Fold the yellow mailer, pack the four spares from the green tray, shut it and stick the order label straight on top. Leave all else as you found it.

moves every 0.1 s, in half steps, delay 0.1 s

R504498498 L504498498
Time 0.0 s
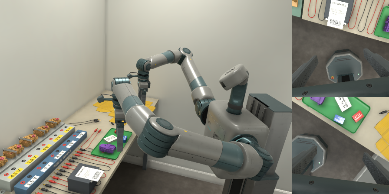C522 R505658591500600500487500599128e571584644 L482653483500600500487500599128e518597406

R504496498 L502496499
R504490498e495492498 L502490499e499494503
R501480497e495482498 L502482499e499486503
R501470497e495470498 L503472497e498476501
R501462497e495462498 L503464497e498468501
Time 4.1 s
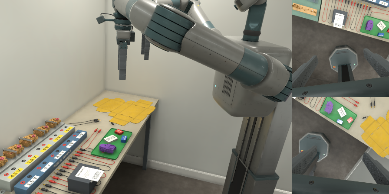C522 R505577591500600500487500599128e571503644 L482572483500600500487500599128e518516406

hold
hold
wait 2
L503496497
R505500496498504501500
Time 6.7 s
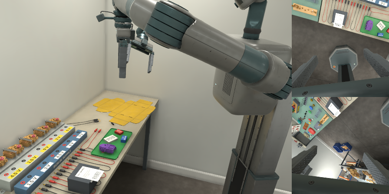C522 R495587561492557418594532514128e575548659 L482571483500600500487500599128e518515406

R455492463435562430500e507604501
R452494469432558425500e507608495
R448498475430556419500e509618490
R442502482426552414500e508624483
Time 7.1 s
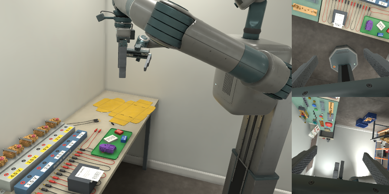C522 R486586555479528406596486475128e576566658 L482571483500600500487500599128e518515406

R438508488422548410500e508624477
R435516491420544406500e507626471
R434528494417540403500e506626463
R432540495413534400500e505624456
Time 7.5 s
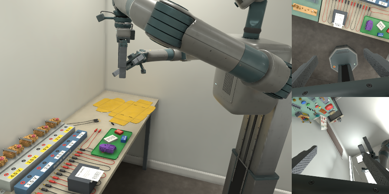C522 R475589554461500408562426474128e577587654 L482571483500600500487500599128e518515406

R432552495410530397500e505622450
R436564493409526396500e503622442
R440576487406522395500e504620435
R446588480404518395500e504614429
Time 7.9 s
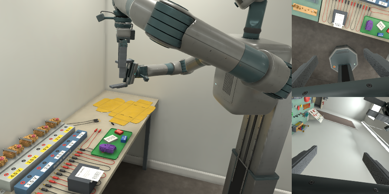C522 R463599553442484420504402517128e579608645 L482571483500600500487500599128e518515406

R450602469402514394500e502610423
R456612458402510394500e499604418
R464620446401508397500
R471626432401508397500
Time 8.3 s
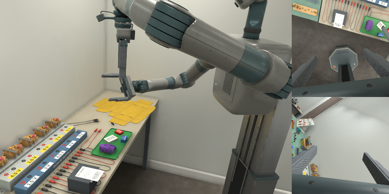C522 R455618547426484435454442567128e580626631 L482571483500600500487500599128e518515406

R476634419403508398500
R481638406405510397500
R481640397412512398500e485578391
R481642391419516400500e475570387
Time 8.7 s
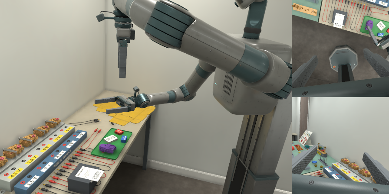C522 R450642532417499445446520582128e580642613 L482571483500600500487500599128e518515406

R477636392432520403500
R479630400446522410500e457548386
R479614411461524419500e450536391
R482604423473524427500e447526399
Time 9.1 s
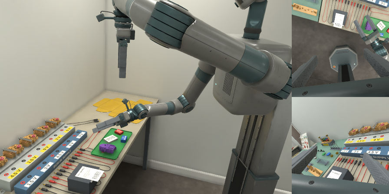C522 R446665514417526451481569570128e574651594 L482571483500600500487500599128e518515406

R487590434482524434500e444518402
R490578441487524440500e442512407
R497566447492524442500e444506411
R504558448494524446500e443502414
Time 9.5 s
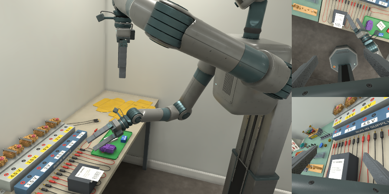C522 R444679504425552459518576563128e566654577 L482571483500600500487500599128e518515406

R510548452497524449500e446496416
R517542453499522452500e450494419
R520530454501522456500e451490421
R525524457501520458500e454488424
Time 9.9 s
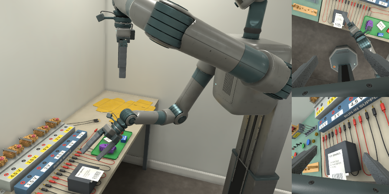C522 R446687496438572468548567557128e558653564 L482571482500600500487500599128e518515406

R528516459502520460500e456484428
R530510463504520463500e458484433
R532506464505518465500e462482438
R534502468506516469500e464482442
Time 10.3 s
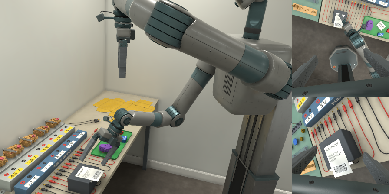C522 R450690489452584476568553551128e552651552 L482571482500600500487500599128e518515406

R533496470505514472500e467480444
R532494473506514473500e471482449
R529492477506514478500e471482454
R528492479506512480500
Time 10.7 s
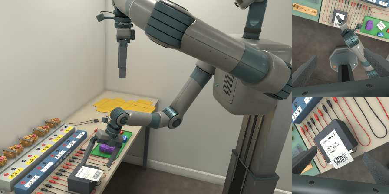C522 R456690484465592482579539546128e547648544 L482571482500600500487500599128e518515406

R525490483505510482500
R522488486504508485500
R521490489505506487500
R518490490504506489500
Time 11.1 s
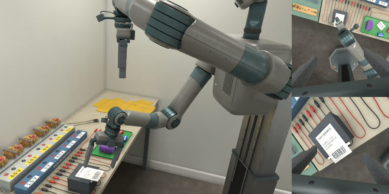C522 R459688481473595487585530543128e545646538 L482571482500600500487500599128e518515406

R515492494503504492500
R511494495502504495500
hold
hold
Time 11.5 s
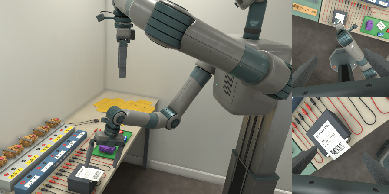C522 R461688480476597489587526542128e544645536 L482571482500600500487500599128e518515406

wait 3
R503496501
R503496503
hold
hold
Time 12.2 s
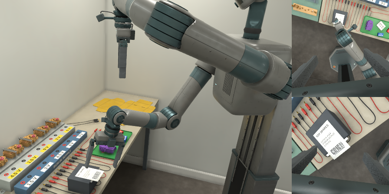C522 R461687480476597489587526541128e544645536 L482571482500600500487500599128e518515406

hold
hold
B502497496
B505491488
B509483477
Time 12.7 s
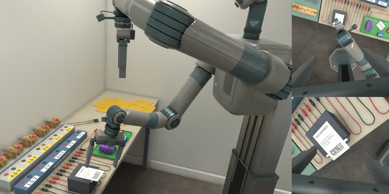C522 R461687483476597490588526540128e544645538 L481571484500600501488499599128e515515409

B512476466
B516468456
B519461447
B522455440
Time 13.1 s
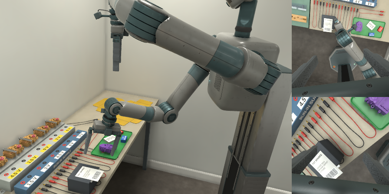C522 R452687516475597493592526529128e542645560 L472571515500600500500500600128e497515436

B524451433
B525447427
R504496500 B526444422
B527441420
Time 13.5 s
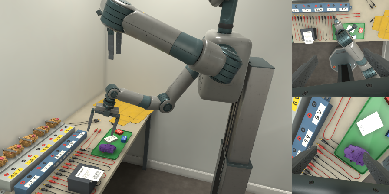C522 R447687572474597498596526509128e544645596 L467571566500600500521500598128e475515483

B527440418
B527440418
B527441419
B527443423
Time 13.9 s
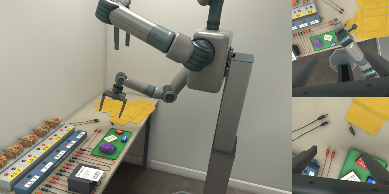C522 R456687636474597504596526486128e556646636 L474571627500600500544500590128e462514543

B525447427
B523451433
B521456439
B519462448
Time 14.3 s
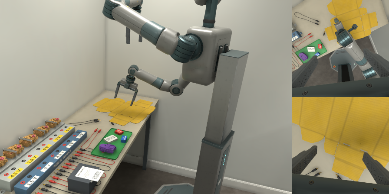C522 R476687687476597509591526467128e574646667 L492571674500600500561500579128e463514594

B515469456
B512476466
B509484476
B505492488
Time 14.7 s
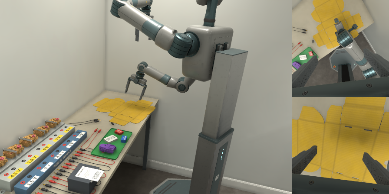C522 R490687712476597511587526458128e585646681 L505571697500600499569501572128e467514621

hold
hold
hold
hold
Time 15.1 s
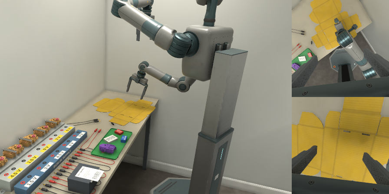C522 R491687712477597512587526457128e585646681 L505571697500600500569500572128e467515622

hold
hold
hold
hold
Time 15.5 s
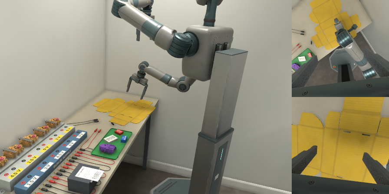C522 R491687713477597512587526457128e585645682 L505571698500600500570500572128e467515622

hold
hold
hold
hold
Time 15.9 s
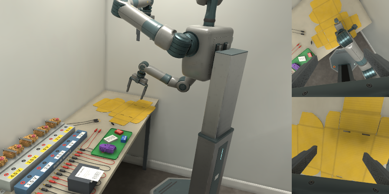C522 R491687712477597512587526457128e585645682 L505571697500600500570500572128e467515622

hold
L504500498
L507504501501498497500
L511510504503498497500
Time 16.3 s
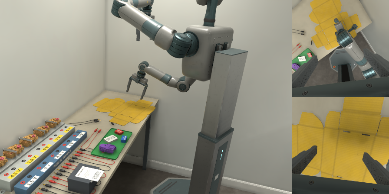C522 R491687712477597512587526457128e585645682 L505571698500600500569500572128e467515622

L517516508506496493500
L521524513507494491500
L528530519507494486500
L533538521508492483500
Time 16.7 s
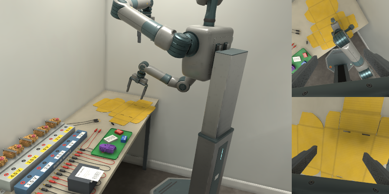C522 R491687712477597512587526457128e585645682 L508575700506600503567494574128e466518623

L539542525511490480500e486542504
L547546528511486476500e484550503
L552548530512484473500e483554501
L559550531512482468500e481564502
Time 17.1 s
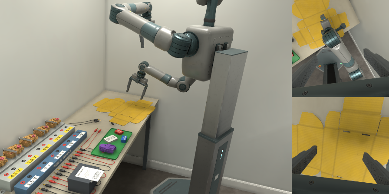C522 R491687712477597512587526457128e585645682 L515583705518598510560481578128e464526623

L564550531514482466500e480570498
L571550533514480461500e483572501
L577548532512478458500
L582544532512474453500
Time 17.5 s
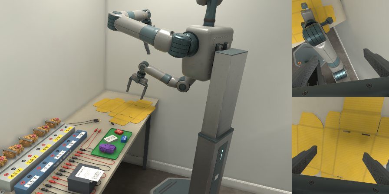C522 R491687712477597512587526457128e585646682 L526592711537591521544463582128e460537623

L583538531511472450500
L585532531509470446500e484598487
L585524526508470444500e487596484
L585516524506468439500e489598481
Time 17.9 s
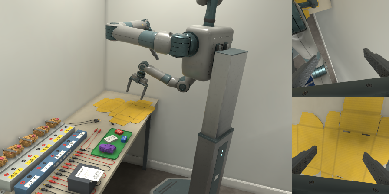C522 R491687712477597512587526457128e585645682 L540598717558574534516449584128e458553621

L581508521504466435500e491608475
L574496520503466431500
L567488514501464428500
L558480512498464425500
